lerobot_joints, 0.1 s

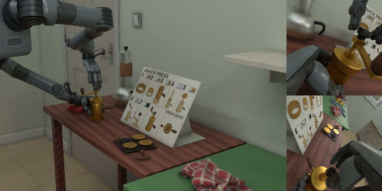R joints 78 31 -93 94 91 -103 -166, 483 -87 170, -1 0 -100, -43 -90 0, 33, tips 16 22 123, 26 71 124, 6 72 124, -13 41 67. L joints 22 28 -66 83 61 0 44, 484 -82 42, -14 -87 -47, -99 16 0, 49, tips 17 -13 123, 26 -79 125, 6 -80 125, -14 -43 57. Torso joints 777. Base. Camera -668 -1480 616, 70 66 -27, 68 -73 0
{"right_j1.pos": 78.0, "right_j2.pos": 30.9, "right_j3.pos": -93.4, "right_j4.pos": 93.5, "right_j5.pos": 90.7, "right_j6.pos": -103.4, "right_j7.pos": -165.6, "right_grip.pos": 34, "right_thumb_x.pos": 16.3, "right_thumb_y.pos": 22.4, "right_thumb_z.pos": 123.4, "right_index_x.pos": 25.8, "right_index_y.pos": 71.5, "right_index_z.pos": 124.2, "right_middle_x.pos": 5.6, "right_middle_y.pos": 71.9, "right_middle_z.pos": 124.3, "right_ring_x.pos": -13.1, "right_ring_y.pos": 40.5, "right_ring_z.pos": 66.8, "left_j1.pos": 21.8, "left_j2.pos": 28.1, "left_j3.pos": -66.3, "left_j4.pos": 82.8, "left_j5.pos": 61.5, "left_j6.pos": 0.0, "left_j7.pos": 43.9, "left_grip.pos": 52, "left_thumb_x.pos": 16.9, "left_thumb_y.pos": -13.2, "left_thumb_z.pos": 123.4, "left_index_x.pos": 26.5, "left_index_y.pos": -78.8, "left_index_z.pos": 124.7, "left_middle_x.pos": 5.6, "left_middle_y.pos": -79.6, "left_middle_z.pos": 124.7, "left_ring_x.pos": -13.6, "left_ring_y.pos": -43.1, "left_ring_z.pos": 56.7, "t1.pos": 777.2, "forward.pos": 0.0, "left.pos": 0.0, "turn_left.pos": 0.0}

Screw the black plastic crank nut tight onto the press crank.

{"right_j1.pos": 78.0, "right_j2.pos": 30.9, "right_j3.pos": -93.4, "right_j4.pos": 93.4, "right_j5.pos": 90.8, "right_j6.pos": -103.4, "right_j7.pos": -165.5, "right_grip.pos": 25, "right_thumb_x.pos": 16.3, "right_thumb_y.pos": 27.3, "right_thumb_z.pos": 123.4, "right_index_x.pos": 25.8, "right_index_y.pos": 68.5, "right_index_z.pos": 124.2, "right_middle_x.pos": 5.6, "right_middle_y.pos": 67.0, "right_middle_z.pos": 124.3, "right_ring_x.pos": -13.2, "right_ring_y.pos": 40.5, "right_ring_z.pos": 66.9, "left_j1.pos": 22.0, "left_j2.pos": 28.1, "left_j3.pos": -66.5, "left_j4.pos": 82.7, "left_j5.pos": 61.7, "left_j6.pos": 0.2, "left_j7.pos": 44.0, "left_grip.pos": 36, "left_thumb_x.pos": 22.3, "left_thumb_y.pos": -56.2, "left_thumb_z.pos": 110.1, "left_index_x.pos": 24.4, "left_index_y.pos": -56.7, "left_index_z.pos": 119.7, "left_middle_x.pos": 5.6, "left_middle_y.pos": -56.7, "left_middle_z.pos": 118.3, "left_ring_x.pos": -13.5, "left_ring_y.pos": -43.2, "left_ring_z.pos": 56.7, "t1.pos": 777.2, "forward.pos": 0.0, "left.pos": 0.0, "turn_left.pos": 0.0}
